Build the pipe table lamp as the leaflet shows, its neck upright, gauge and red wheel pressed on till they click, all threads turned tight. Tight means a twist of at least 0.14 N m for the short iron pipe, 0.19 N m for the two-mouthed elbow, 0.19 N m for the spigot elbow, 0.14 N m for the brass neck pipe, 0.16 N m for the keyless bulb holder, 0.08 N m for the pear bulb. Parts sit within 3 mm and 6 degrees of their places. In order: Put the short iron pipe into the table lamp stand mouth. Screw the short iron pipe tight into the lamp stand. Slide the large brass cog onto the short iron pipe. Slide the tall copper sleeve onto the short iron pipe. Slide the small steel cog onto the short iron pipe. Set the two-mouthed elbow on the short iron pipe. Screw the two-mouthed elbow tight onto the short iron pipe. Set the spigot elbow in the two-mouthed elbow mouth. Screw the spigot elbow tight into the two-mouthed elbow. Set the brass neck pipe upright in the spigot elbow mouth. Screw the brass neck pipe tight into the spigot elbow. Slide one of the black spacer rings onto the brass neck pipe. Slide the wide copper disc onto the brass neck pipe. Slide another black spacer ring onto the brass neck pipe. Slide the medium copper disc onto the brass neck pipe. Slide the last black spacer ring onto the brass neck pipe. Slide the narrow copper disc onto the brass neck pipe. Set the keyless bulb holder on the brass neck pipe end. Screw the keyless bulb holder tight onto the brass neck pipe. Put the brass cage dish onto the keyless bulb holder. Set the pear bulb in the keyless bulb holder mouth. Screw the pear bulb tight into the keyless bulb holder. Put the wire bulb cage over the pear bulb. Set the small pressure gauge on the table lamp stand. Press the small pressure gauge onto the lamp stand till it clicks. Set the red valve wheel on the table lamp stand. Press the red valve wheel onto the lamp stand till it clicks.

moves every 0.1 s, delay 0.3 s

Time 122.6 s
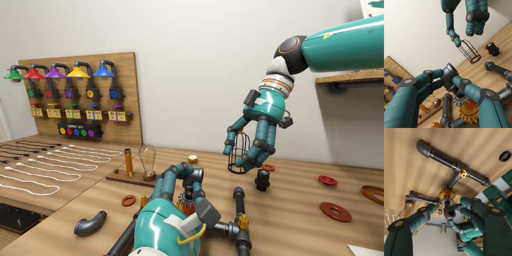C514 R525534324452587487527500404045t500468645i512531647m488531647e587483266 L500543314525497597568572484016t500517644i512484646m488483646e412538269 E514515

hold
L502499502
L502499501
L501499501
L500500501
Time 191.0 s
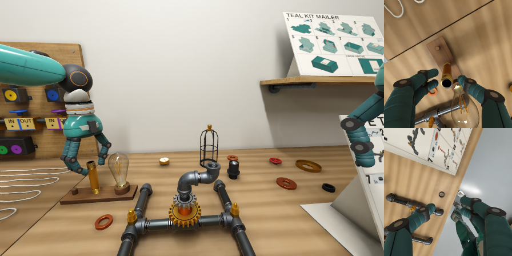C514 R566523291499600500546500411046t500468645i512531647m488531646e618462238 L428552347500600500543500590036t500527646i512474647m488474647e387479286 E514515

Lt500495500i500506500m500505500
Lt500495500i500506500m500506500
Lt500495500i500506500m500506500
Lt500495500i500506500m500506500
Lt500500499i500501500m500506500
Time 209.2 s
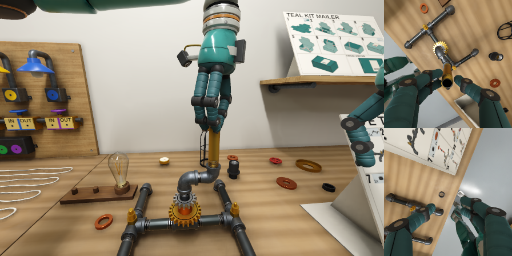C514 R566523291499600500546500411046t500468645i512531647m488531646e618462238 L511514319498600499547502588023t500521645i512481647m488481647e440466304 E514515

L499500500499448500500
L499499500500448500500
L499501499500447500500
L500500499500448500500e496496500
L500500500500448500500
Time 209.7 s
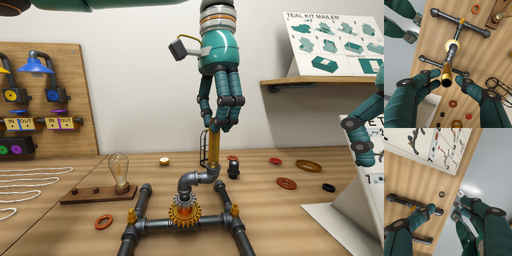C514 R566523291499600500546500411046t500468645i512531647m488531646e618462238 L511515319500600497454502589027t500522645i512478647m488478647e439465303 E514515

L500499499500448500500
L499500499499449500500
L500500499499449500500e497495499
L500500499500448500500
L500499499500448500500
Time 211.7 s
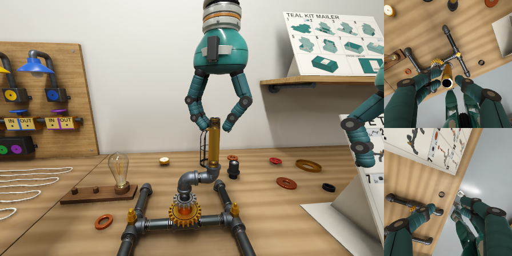C514 R566523291499600500546500411046t500468645i512531647m488531646e618462238 L512515318499600502592502461023t500521645i512480647m488480647e439456302 E514515

Lt500495500i500505500m500505500
Lt500499500i500501500m500501500
Lt500490496i500507497m500508497
Lt500480490i500515493m500516493
Lt500474485i500520490m500521490
L500500500500503500500t500475486i500519491
L499499500501520500500
L499499499501539500500i500519492m500520491
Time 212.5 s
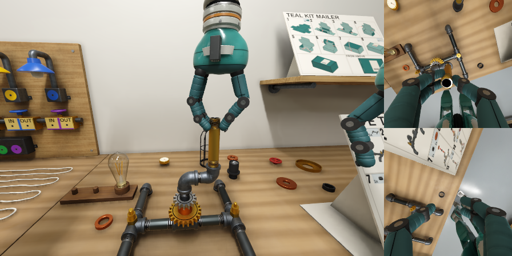C514 R566523291499600500546500411046t500468645i512531647m488531646e618462238 L512515318499600502593502464011t500515645i512487646m488486647e439456302 E514515

L499499499500548500500
L499499500500549500500e497503500
L499500500500550500500
L499500500500550500500
L499500501500549500500
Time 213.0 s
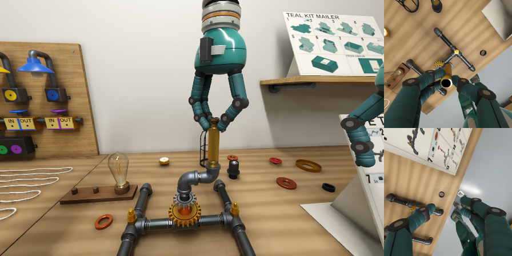C514 R566523291499600500546500411046t500468645i512531647m488531646e618462238 L511515318500600503566502425010t500514645i512487646m488486646e438458303 E514515

L499499501500550500500e497502501
L499499501500550500500
L499499501501550500500
L499499501501550500500
L499499501500550500500
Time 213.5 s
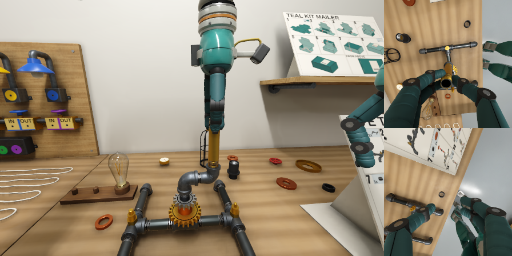C514 R566523291499600500546500411046t500468645i512531647m488531646e618462238 L511515318502600502480502402010t500514645i512487646m488486646e437460303 E514515

L500500502500550500500e501501500
L500500502500549500500
L500499501500550500500
L501499501500550500500
L501499501501550500500
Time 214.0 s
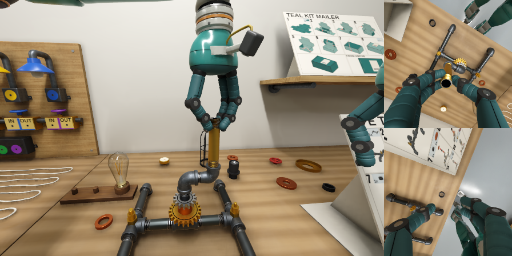C514 R566522291499600500546500411046t500468645i512531647m488531646e618462238 L511515318503600500409502458010t500514645i512487646m488486646e436462303 E514515

L501499501501550500500e503500500
L501499501500549500500
L501499501500550500500
L501499501501550500500
L501499500501550500500e504499500
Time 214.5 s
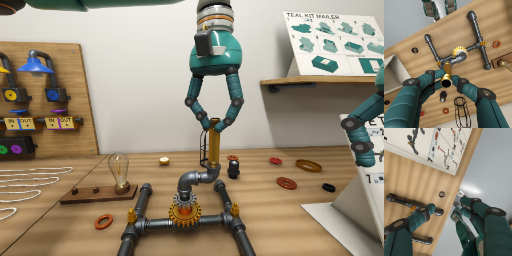C514 R566523291499600500546500411046t500468645i512531647m488531646e619462238 L511515319501600498412502547010t500514645i512487646m488486646e437464304 E514515

L501499500500550500500
L502499500500550500500
L502500500501550500500
L501500499501546500500
L500499499500529500500
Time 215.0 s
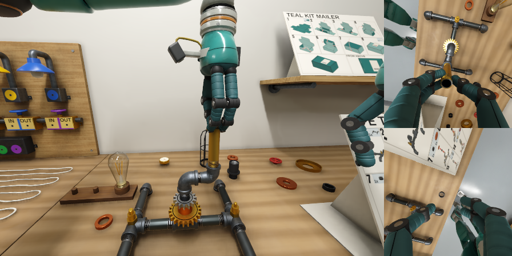C514 R566523291499600500546500411046t500468645i512531647m488531646e618462238 L511515319499600497485503599010t500514645i512487646m488486646e439465304 E514515

L500499500500511500500
hold
hold
L501499499501520500500e500496500
L501499499501541500500
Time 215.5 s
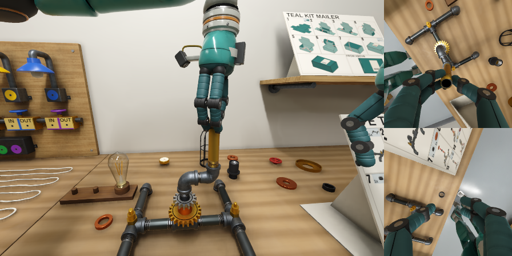C514 R566523291499600500546500411046t500468645i512531647m488531646e618462238 L511515319497600498547503588010t500514645i512487646m488486646e441466304 E514515

L500500499500549500500
L500500499500546500500
L500499499500529499500
L500499500500511499500
L500499500500502500500
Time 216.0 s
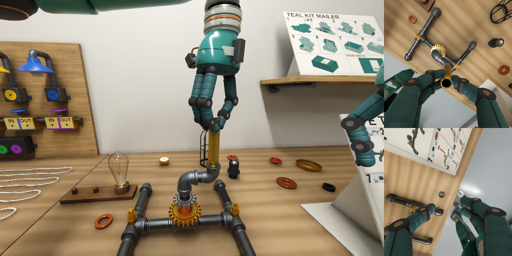C514 R566522291499600500546500411046t500468645i512531647m488531646e619462238 L512515319497600500582503557010t500514645i512487646m488486646e441466304 E514515

hold
Lt500482492i500515494m500516494
Lt500494498i500505498m500506498
L500499500500498500500t500501500i500499500m500499500
L500500500500492500500t500502500i500498500m500498500
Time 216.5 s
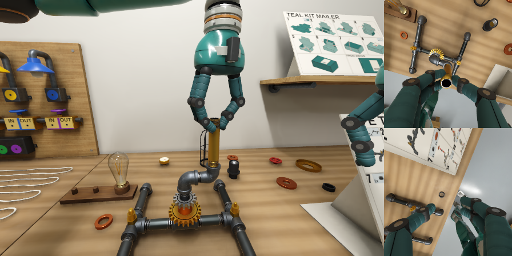C514 R566522291499600500546500411046t500468645i512531647m488531646e619462238 L512515319497600501594503533010t500514645i512487646m488486646e441467304 E514515

L500500500500483500500t500502499i500497500m500497500e499497499
L499500501500468500500t500503500i500496500m500496500
L499500501500456500500t500506500i500493500m500494500
L499501500500450500500t500505500i500495500m500496500
L500500500500448500500t500503500e498497500
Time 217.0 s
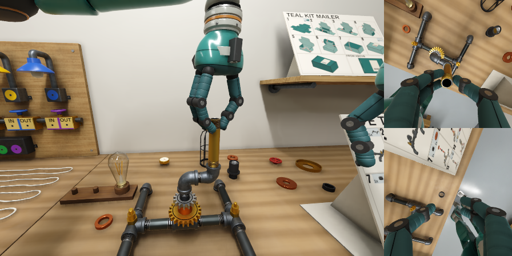C514 R566523291499600500546500411046t500468645i512531647m488531646e618462238 L512515319497600500586502551017t500517645i512484646m488483647e441466304 E514515

L499500501500448500500
L499500501500448500500
L499500500500448500500
L499500500499449500500e496497500
L499500500499449500500
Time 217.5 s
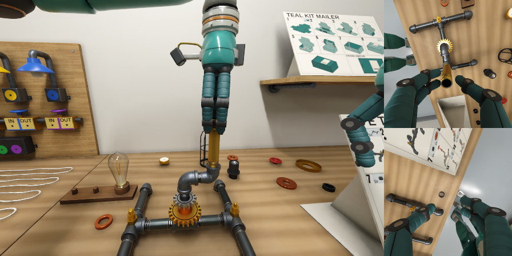C514 R566523291499600500546500411046t500468645i512531647m488531646e618462238 L511515319498600498509502600026t500522645i512479647m488479647e440465304 E514515

L499499500500448500500
L499499499500448500500
L500500499500448500500
L500500499500448500500e497495499
L500500499500448500500
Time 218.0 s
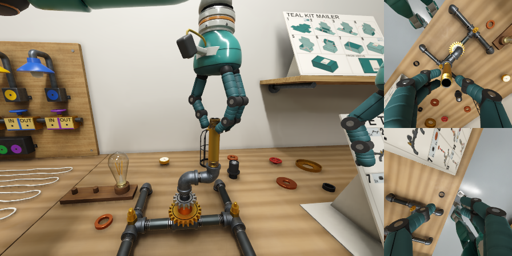C514 R566522291499600500546500411046t500468645i512531647m488531646e619462238 L511515319501600497424502565026t500522645i512479647m488479647e438464304 E514515

L500499499500447500500
L500500499499448500500
L500500499500448500500e498494499
L500500499500449500500
L500500499500449500500
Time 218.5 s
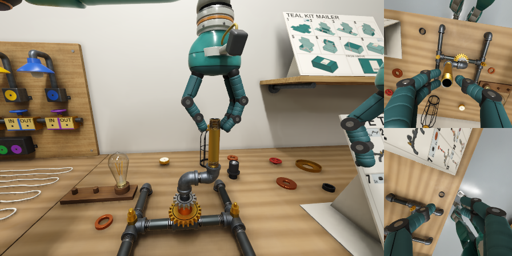C514 R566523291499600500546500411046t500468645i512531647m488531646e618462238 L511515319502600499404502473026t500522645i512479647m488479647e437463303 E514515

L501500499500448500500
L501500500500447500500e502494499
L501500500500448500500
L501500500500448500500
L501500500500448499500
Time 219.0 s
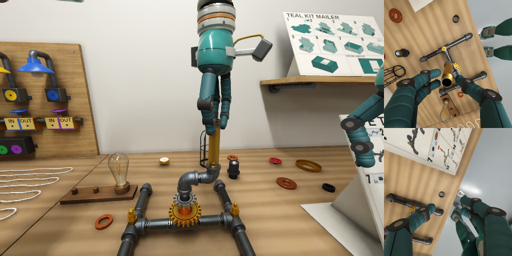C514 R566523291499600500546500411046t500468645i512531647m488531646e618462238 L511515318502600502467503406026t500522645i512479647m488479647e436461303 E514515

L501500500500448499500e502493499
L501500500500448500500
L501499501499448500500
L500500501499451500500t500497500i500504500m500505500
L500500501500470500500t500496500i500505500
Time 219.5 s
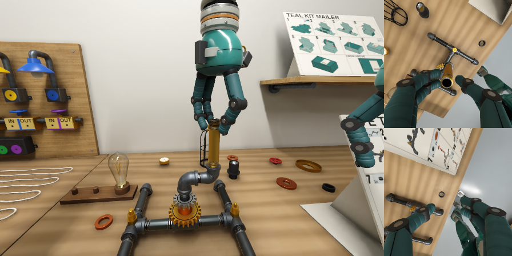C514 R566523291499600500546500411046t500468645i512531647m488531646e618462238 L511515318500600503560503420026t500522645i512479647m488479647e438458303 E514515

L500500500500489500500t500496500i500505500m500505500
Lt500496500i500505500m500506500
Lt500496500i500505500m500506500
Lt500496500i500505500m500506500
Lt500501500i500502500m500500499
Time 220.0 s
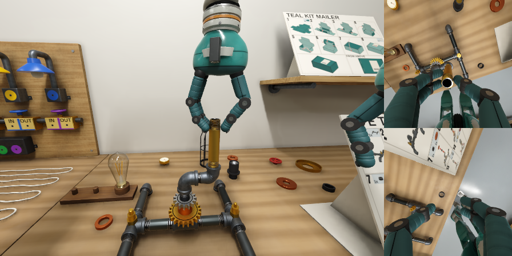C514 R566523291499600500546500411046t500468645i512531647m488531646e618462238 L512515318498600502593502465018t500518645i512483647m488484647e439457302 E514515

Lt500491496i500507497m500508496
Lt500481491i500514494m500516493
Lt500477489i500516492m500518492
L501499500501503500500t500483492i500512494m500514494
L500499500501521500500i500512495
L500499499500539500500e497501500
L499500499500548500500
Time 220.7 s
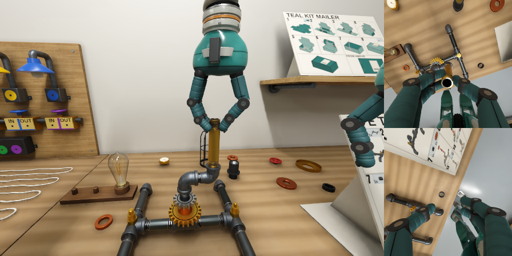C514 R566523291499600500546500411046t500468645i512531647m488531646e618462238 L511515318498600502593502464010t500515645i512488646m488488646e439457302 E514515

L499500500500549500500
L499500500500550500500
L499500500500550500500e497502501
L499500500500549500500
L499499500500550500500
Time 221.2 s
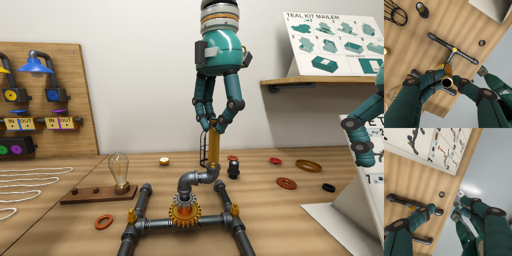C514 R566523291499600500546500411046t500468645i512531647m488531646e618462238 L511515318500600503543502410011t500515644i512487646m488488646e438459303 E514515

L499499500500550500500
L499500501500550500500
L499500501501550500500e499502500
L500500501501550500500
L500500501500550500500
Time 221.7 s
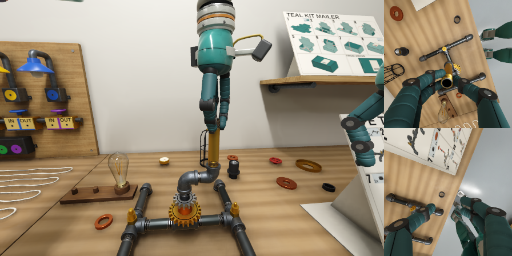C514 R566522291499600500546500411046t500468645i512531647m488531646e619462238 L511515318503600501454502411011t500515644i512487646m488488646e436461303 E514515

L500500501500550500500
L499499501500549500500
L500499501500550500500e502500500
L500500501501550500500
L500500501501549500500
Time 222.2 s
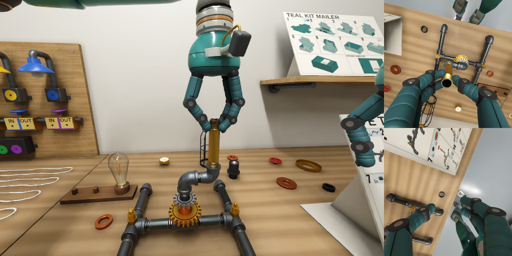C514 R566523291499600500546500411046t500468645i512531647m488531646e618462238 L511515319503600499401503485011t500515644i512487646m488488646e436463303 E514515

L500500501500549500500
L501500501500550500500
L501500501501550500500e505499500
L501499501501550500500
L501499501501550500500
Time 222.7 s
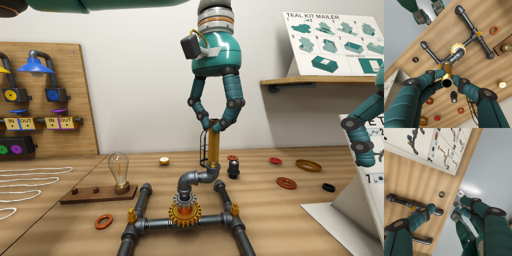C514 R566523291499600500546500411046t500468645i512531647m488531646e618462238 L511515319501600497428503570011t500515644i512487646m488488646e438465304 E514515

L501500500500549500500
L501500500500549500500
L501500500501546500500t500484493e502498500
L500499500501530500500
L500499500
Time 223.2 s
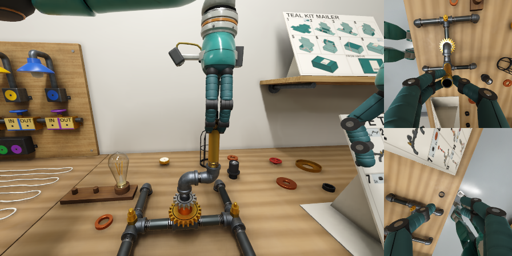C514 R566523291499600500546500411046t500468645i512531647m488531646e618462238 L511515319498600498513503599011t500515644i512487646m488488646e440466304 E514515

hold
hold
L500500500500520500500
L501500500500541500500
L501500500500549500500
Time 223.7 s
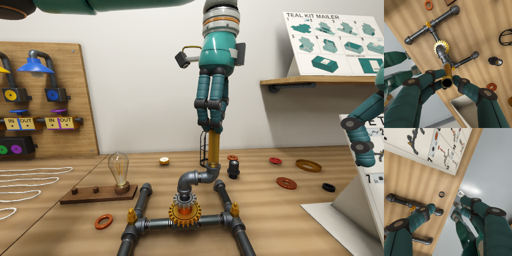C514 R566523291499600500546500411046t500468645i512531647m488531646e618462238 L511515319498600499547502588011t500515645i512487646m488488646e440466304 E514515

L501500500501546500500
L500499500501529500500
L500499500500511500500
Lt500482492i500514494m500515494
hold
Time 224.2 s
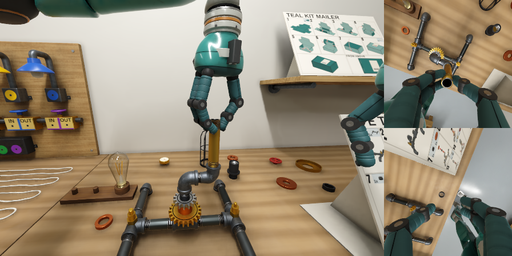C514 R566523291499600500546500411046t500468645i512531647m488531646e619462238 L512515319497600501593502538011t500515645i512487646m488488646e441467304 E514515

Lt500486494i500511496m500511496
Lt500495499i500504499m500504499
L500500500500498500500t500501500i500499500m500499500
L500500500500492500500t500502500i500498500m500498500e499496500
L500500501500483500500t500503499i500497499m500497499
L500500501500469500500t500504500i500496500m500496500
L500500500500456500500t500505500i500493500m500493500
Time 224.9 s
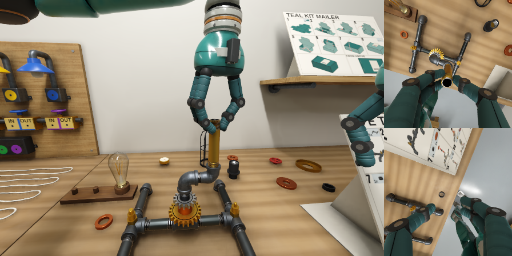C514 R566523291499600500546500411046t500468645i512531647m488531646e618462238 L512515319497600501593503536014t500517645i512486647m488486647e441467304 E514515

L499500500500450500500t500503501i500495501m500494500
L499500500500448500500m500497500e498498499
L499500501500448500500
L499500501500448500500i500499500
L499502500499449500500
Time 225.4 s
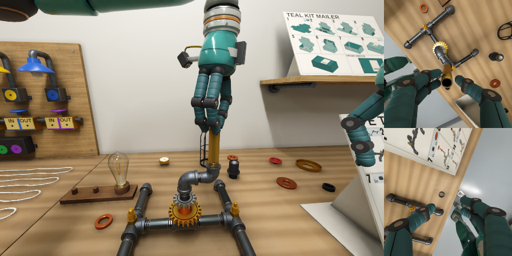C514 R566522291499600500546500411046t500468645i512531647m488531646e619462238 L511515319497600499547502588026t500522645i512480647m488478647e441466304 E514515

L499500500500448500500e496496500
L499499500500448500500
L499499499500448500500
L499500499500448500500
L500500499500448500500e496496500
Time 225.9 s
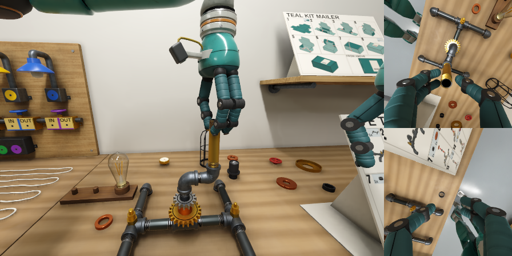C514 R566523291499600500546500411046t500468645i512531647m488531646e618462238 L511515319500600498453502588027t500522646i512478647m488478647e439465304 E514515

L500500499500448500500
L500500499500448500500
L500499499500448499500
L500500499500449499500e497495499
L500500500499448500500
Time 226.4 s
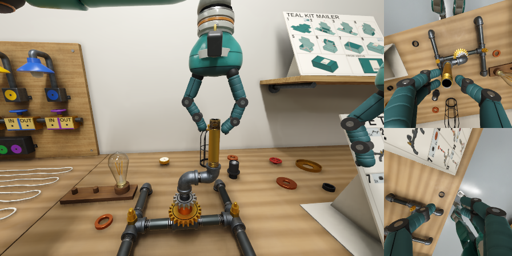C514 R566523291499600500546500411046t500468645i512531647m488531646e619462238 L511515319502600499401502511027t500522646i512478647m488478647e437464304 E514515

L500499500499448500500
L501501499499448500500
L501500499500448500500e501494499
L501500499500448500500
L501499499500448500500
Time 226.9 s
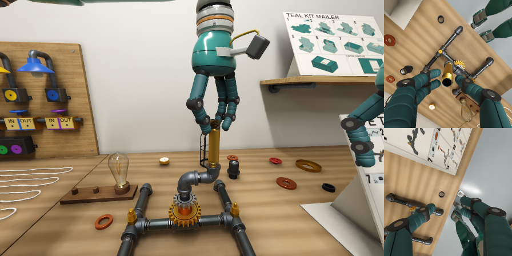C514 R566523291499600500546500411046t500468645i512531647m488531646e618462238 L511515318503600501435502424027t500522646i512478647m488478647e436462303 E514515

L501501500500449500500
L501500501500448500500e503493499
L501500500500448500500
L501499500500448500500
L501500501500448500500
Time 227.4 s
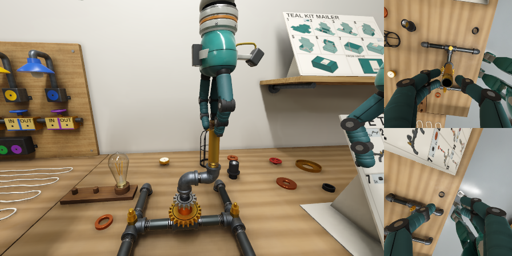C514 R566523291499600500546500411046t500468645i512531647m488531646e618462238 L511516318501600503525503403027t500522646i512478647m488478647e437460303 E514515

L500500501500452500500t500495500i500505500m500504500
L500500500500469500500m500505500
Lt500494500i500505500m500505500
Lt500495500i500506500m500505500
L500500500500500500500t500494500i500505500m500505500
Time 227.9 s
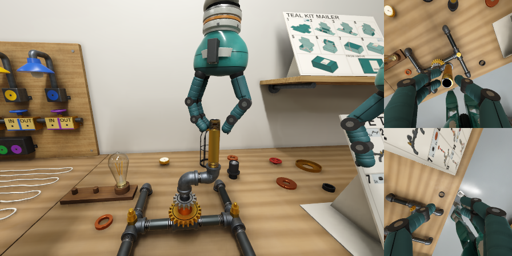C514 R566523291499600500546500411046t500468645i512531647m488531646e618462238 L512515318498600503592503461023t500520646i512480647m488480647e439458303 E514515

Lt500500499i500506500m500505500
Lt500492497i500506498m500505498
Lt500478489i500515493m500515493
Lt500467480i500523487m500524487
Lt500465478i500526486m500526486
L500500500500503500500
L500500500500520500500m500526487e498498500
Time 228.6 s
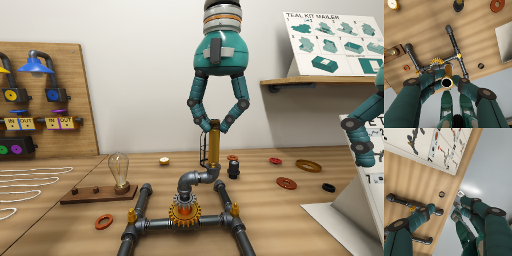C514 R566523291499600500546500411046t500468645i512531647m488531646e618462238 L512515318498600503593503464011t500515646i512487647m488486646e439458303 E514515

L499500500500539500500
L499499500500548500500
L499499500500549500500
L499500500500550500500
L498500500500550500500e495502500
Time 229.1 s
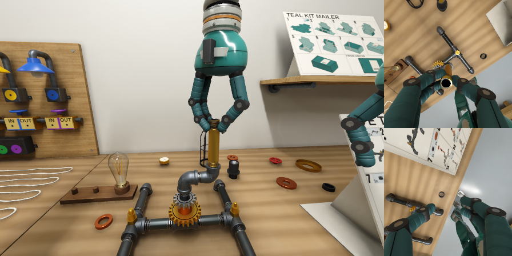C514 R566522291499600500546500411046t500468645i512531647m488531646e618462238 L512515318499600503573503432009t500513645i512488646m488486646e439457303 E514515

L498500501500549500500
L499500501500549500500
L499500501500550500500
L499500502500550500500
L499499502500549500500e499501500
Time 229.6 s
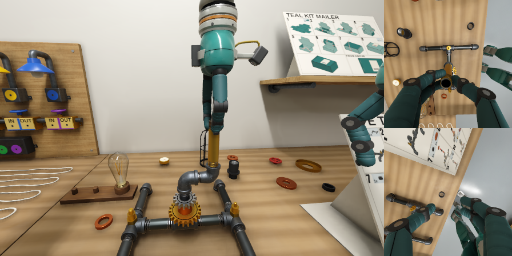C514 R566522291499600500546500411046t500468645i512531647m488531646e618462238 L511515318502600502490502401009t500513645i512488646m488486646e437460303 E514515

L499500502500549500500
L500500502501550500500
L500500502501549500500
L500499502500549500500
L500499502500549500500e503501500
